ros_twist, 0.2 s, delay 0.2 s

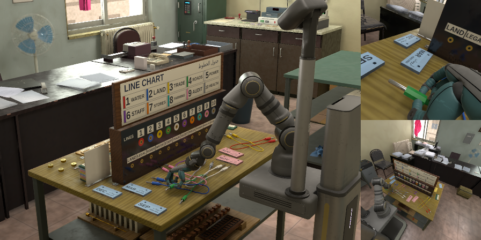R 412 310 33, -3 45 -89, 100 8 1, 2, tips 15 29 90, 15 49 91, 5 37 56. Base. Camera -736 1706 942, 59 -74 -32, -79 -62 -1

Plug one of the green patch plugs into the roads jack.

twist: {linear: {x: 0.007, y: -0.062, z: 0.051}, angular: {x: 0.07, y: -0.38, z: -0.45}}
gripper: {position: 0.000}
thumb: {thumb_x: 0.000, thumb_y: 0.000, thumb_z: 0.000}
index: {index_x: 0.000, index_y: 0.000, index_z: 0.000}
middle: {middle_x: 0.000, middle_y: 0.005, middle_z: -0.007}
cmd_vel: {linear: {x: 0.000, y: 0.000}, angular: {z: 0.00}}
